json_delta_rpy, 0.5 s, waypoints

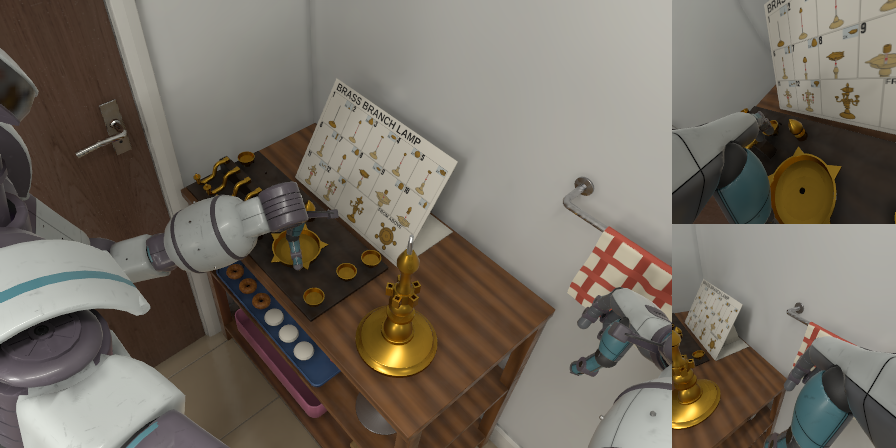R 667 -505 324, -15 32 -94, 90 44 1, 43, tips 21 15 153, 22 101 155, 9 55 93. L 583 145 78, 0 0 -100, -53 -85 0, 119, tips 21 44 131, 30 -158 132, 6 -159 133. Base. Camera 61 -608 1117, 44 51 -74, 76 -65 0

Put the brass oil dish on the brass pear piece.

{"right": {"position": {"x": -0.4, "y": 0.4, "z": -0.6}, "rotation": {"roll": 0.0, "pitch": 0.0, "yaw": 0.1}, "grip": 0.35, "thumb": {"thumb_x": 0.6, "thumb_y": 0.3, "thumb_z": 0.0}, "index": {"index_x": 0.0, "index_y": 0.6, "index_z": 0.0}, "middle": {"middle_x": 0.0, "middle_y": 0.0, "middle_z": -0.4}}, "left": {"position": {"x": -0.7, "y": -0.7, "z": -12.0}, "rotation": {"roll": 0.0, "pitch": -0.4, "yaw": -0.8}, "thumb": {"thumb_x": 0.1, "thumb_y": -7.0, "thumb_z": 8.2}, "index": {"index_x": -0.1, "index_y": 6.4, "index_z": 6.3}, "middle": {"middle_x": 0.0, "middle_y": 6.7, "middle_z": 6.1}}, "base": {"forward": -0.4, "left": 0.1, "turn_left": 0.0}}
